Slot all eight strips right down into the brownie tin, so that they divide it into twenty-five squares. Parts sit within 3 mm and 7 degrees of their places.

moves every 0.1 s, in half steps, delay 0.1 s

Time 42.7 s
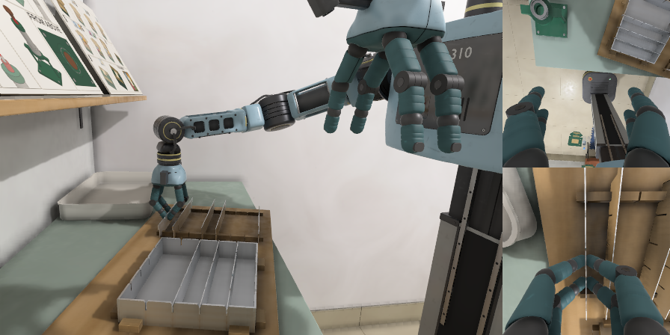C513 R448576437500600500600500496000t519494629i519505630m481505631r481494630e518510466 L531506324500600500475500597112t519566631i519434631m481434631r481566631e576470265

R502432497
R506428484
R510436463
R517456435503500499500
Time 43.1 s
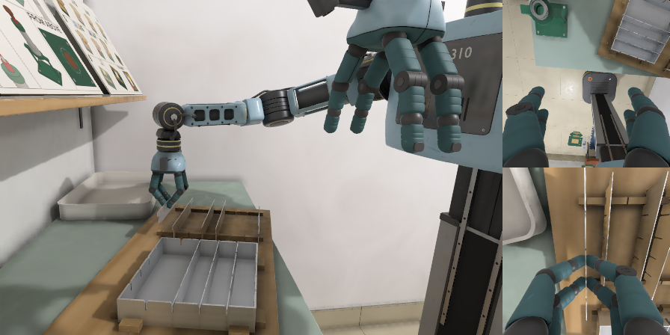C513 R448567435499600500600501496000t519494629i519505630m481505631r481494630e518507468 L531506324500600500475500597112t519566631i519434631m481434631r481566631e576470265

R524474407
R528488384
R530494369503500499500
R533496361503500499500
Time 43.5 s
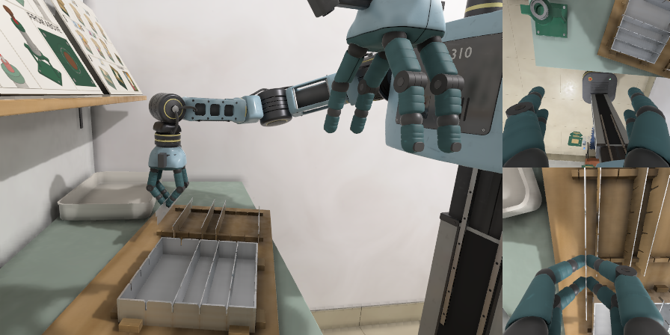C513 R451563422500600501600500496000t519494629i519505630m481505631r481494630e516506465 L531506324500600500475500597112t519566631i519434631m481434631r481566631e576470265

R535498355504500501500
R535498355504500501500
R536498353
R535498355503500499500
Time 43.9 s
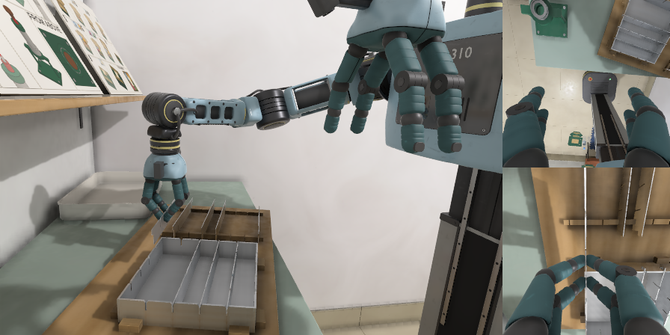C513 R456563400500600504600500496000t519494629i519505630m481505631r481494630e513507452 L531506324500600500475500597112t519566631i519434631m481434631r481566631e576470265

R534496356503500499500
R533496365503500499500
R531496379
R524498403502500501500
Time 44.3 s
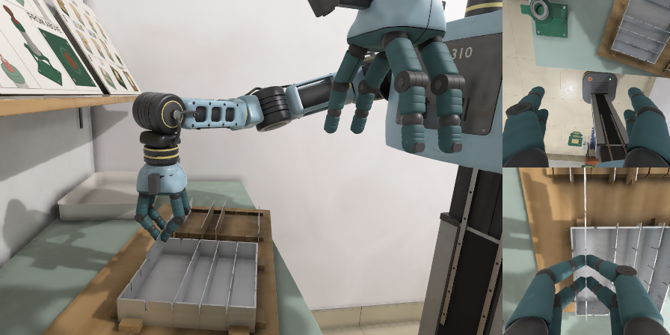C513 R461563378501600506600500496000t519494629i519505630m481505631r481494630e511506434 L531506323500600500475500597112t519566631i519434631m481434631r481566631e576470265

R520502427502500501500
R513504456
R507508478
hold
